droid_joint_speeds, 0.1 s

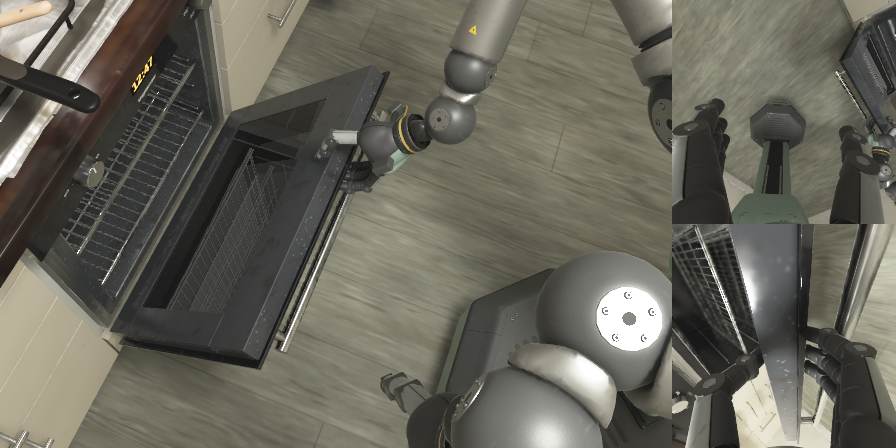R joints -11 110 -47 133 8 -48 -47, 405 -505 623, 62 -31 -72, -53 52 -68, 38, tips 0 -28 143, 23 27 146, 0 27 146, -23 27 146. L joints 143 -13 -135 60 -74 72 -119, 560 -22 998, 0 0 -100, 0 -100 0, 126, tips 0 76 145, 23 -74 147, 0 -74 147, -23 -74 147. Torso joints 482. Camera 692 -46 1578, -23 -34 -91, -91 40 8

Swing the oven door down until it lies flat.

[-0.35, -0.89, -0.30, -0.06, 1.51, -0.35, -1.70, 0.58, 0.000, -0.016, 0.005, 0.000, 0.017, 0.005, 0.000, 0.016, 0.004, 0.000, 0.015, 0.004, 0.00, 0.01, 0.00, 0.00, 0.00, 0.00, 0.00, 0.00, 0.000, 0.000, 0.000, 0.000, 0.000, 0.000, 0.000, 0.000, 0.000, 0.000, 0.000, 0.000, 0.000]
